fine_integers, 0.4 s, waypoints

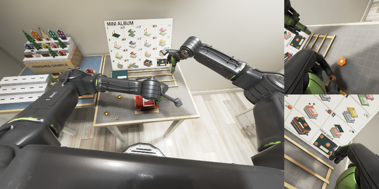R 615 -130 93, -1 0 -100, 98 18 -1, 74, tips 15 2 125, 24 91 126, 6 91 125, -10 40 66, -21 39 60. L 396 -68 56, 0 0 -100, -89 46 0, 3, tips 18 -34 106, 18 -58 108, 6 -45 63, -10 -42 56, -22 -41 51. Base. Head 5 57. Camera 94 5 546, 55 5 -84, 9 -100 0
61540,-13008,9298,-20155,-24063,108,7383,1513,242,12470,2361,9116,12575,604,9135,12524,-974,4026,6623,-2115,3923,5983,39623,-6842,5639,16338,-26810,53,295,1760,-3376,10594,1848,-5833,10772,639,-4507,6269,-993,-4175,5643,-2166,-4138,5130,0,0,0,860,9873

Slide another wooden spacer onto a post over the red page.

61544,-12935,9368,-20163,-24074,124,7393,1519,306,12469,2356,9078,12568,600,9082,12529,-981,4077,6559,-2179,3913,5931,39947,2396,7751,17366,-26196,33,0,1845,-3817,10337,1947,-5257,10501,641,-4549,6265,-1000,-4227,5624,-2100,-4064,5172,18,12,3,863,9871
